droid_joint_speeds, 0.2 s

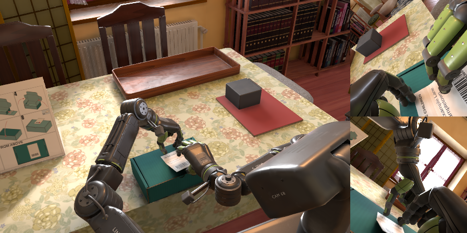R joints 75 16 -90 120 -8 -97 87, 500 44 858, 71 9 -70, 69 8 71, 33, tips 16 20 123, 21 67 125, 4 67 125, -12 68 122, -27 70 109. L joints 83 21 -65 63 96 -76 -37, 591 56 838, 0 -1 -100, -26 97 0, 30, tips 16 -24 124, 24 -68 125, 6 -70 125, -10 -40 66, -21 -39 59. Torso joints 228. Base. Camera -175 294 1544, 77 -26 -58, -35 -93 -5

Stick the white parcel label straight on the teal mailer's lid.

[-0.06, -0.03, -0.06, 0.28, -0.09, -0.31, -0.01, 0.67, -0.004, 0.013, 0.005, 0.000, 0.000, 0.000, 0.000, 0.000, 0.000, 0.000, 0.000, 0.000, 0.000, 0.000, 0.000, -0.02, 0.00, 0.00, -0.01, 0.00, 0.01, -0.01, 0.67, 0.000, 0.000, 0.000, 0.000, 0.000, 0.000, 0.000, 0.000, 0.000, 0.000, 0.000, 0.000, 0.000, 0.000, 0.000, 0.010, 0.000, 0.000, 0.00]
